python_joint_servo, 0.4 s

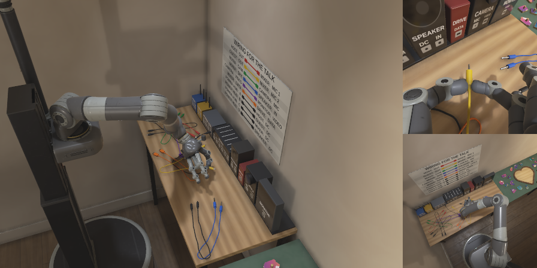R joints 38 75 44 113 74 -91 68, 632 -142 86, 46 -58 -67, -68 -72 17, 4, tips 0 -15 158, 30 95 176, 0 12 160, -30 94 177. Torso joints 924. Base. Camera 155 -1349 1382, 26 72 -64, 94 -35 -1
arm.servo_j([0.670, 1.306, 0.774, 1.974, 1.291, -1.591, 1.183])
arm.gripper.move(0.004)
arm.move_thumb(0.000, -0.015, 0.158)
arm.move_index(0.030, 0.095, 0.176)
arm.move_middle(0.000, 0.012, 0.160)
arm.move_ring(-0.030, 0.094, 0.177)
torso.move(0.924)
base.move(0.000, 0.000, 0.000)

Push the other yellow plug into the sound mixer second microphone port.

arm.servo_j([0.590, 1.320, 0.772, 2.043, 1.038, -1.492, 0.940])
arm.gripper.move(0.000)
arm.move_thumb(0.000, -0.001, 0.149)
arm.move_middle(0.000, -0.009, 0.147)
arm.move_ring(-0.030, 0.095, 0.177)
torso.move(0.925)
